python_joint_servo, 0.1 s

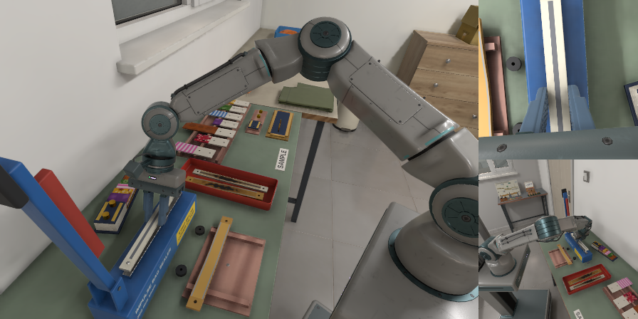R joints 13 63 58 87 -39 54 -67, 571 274 110, -14 30 -95, 91 42 0, 22. Torso joints 558. Base. Camera 179 515 609, 47 -65 -59, -78 -62 7
arm.servo_j([0.235, 1.108, 1.018, 1.523, -0.676, 0.947, -1.169])
arm.gripper.move(0.022)
torso.move(0.558)
base.move(0.000, 0.000, 0.000)

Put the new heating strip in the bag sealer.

arm.servo_j([0.237, 1.124, 1.015, 1.524, -0.677, 0.932, -1.176])
arm.gripper.move(0.017)
base.move(0.000, 0.000, -0.001)
